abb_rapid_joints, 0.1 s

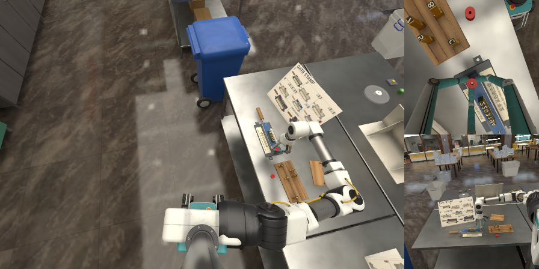R joints 28 68 -36 86 -110 82 141, 460 -475 898, 0 -1 -100, 67 74 -1, 20, tips 0 -15 199, 14 9 199, -16 8 199. Torso joints 494. Base. Camera 36 -11 1997, 42 2 -91, 4 -100 -1
MoveAbsJ [27.6,68.3,-36.3,85.6,-109.7,82.2,141.0], vmax, fine, tool0;
g_MoveTo 20.3;
Set_thumb [0.0,-15.1,199.1];
Set_index [14.2,8.7,198.7];
Set_middle [-15.9,8.3,199.5];
Set_torso [494.5];
Set_base [0.0,0.0,0.0];

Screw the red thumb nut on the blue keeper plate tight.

MoveAbsJ [26.8,67.6,-34.6,85.5,-110.4,82.8,163.3], vmax, fine, tool0;
g_MoveTo 7.1;
Set_thumb [0.0,-12.7,198.1];
Set_index [10.8,7.1,197.2];
Set_middle [-11.9,6.3,198.0];
Set_base [0.2,0.0,0.0];
